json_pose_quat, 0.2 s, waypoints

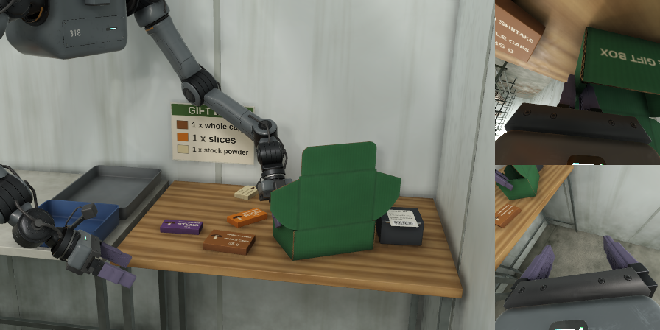R 512 -368 154, 59 59 -54, 74 -67 8, 94. L 586 184 70, 43 -38 -82, 66 75 -1, 13. Base. Camera 1314 -1170 766, -50 80 -32, 85 53 1
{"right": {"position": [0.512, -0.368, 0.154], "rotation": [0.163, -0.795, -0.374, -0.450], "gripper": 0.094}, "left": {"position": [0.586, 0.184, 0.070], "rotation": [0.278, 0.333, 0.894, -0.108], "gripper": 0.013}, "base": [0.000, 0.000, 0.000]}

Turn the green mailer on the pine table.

{"right": {"position": [0.511, -0.368, 0.154]}, "left": {"position": [0.598, 0.171, 0.069], "rotation": [0.291, 0.246, 0.921, -0.080], "gripper": 0.008}}
